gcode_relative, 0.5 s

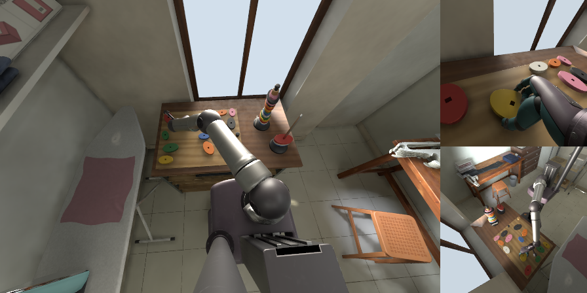R 681 368 825, 30 29 -91, 69 -73 0, 44, tips 15 6 124, 15 87 125, 6 44 67, -9 40 59, -21 39 54. Base. Camera 7 152 1712, 46 -4 -89, -7 -100 0

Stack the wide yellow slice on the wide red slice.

G91 G1 X-20.6 Y-64.4 Z82.4 A-0.1 B-0.4 C14.8 S29.4
M100 (middle) 0.0 1.1 -3.3
M100 (ring) -0.9 0.9 -1.3
M100 (little) -0.3 1.2 -1.9
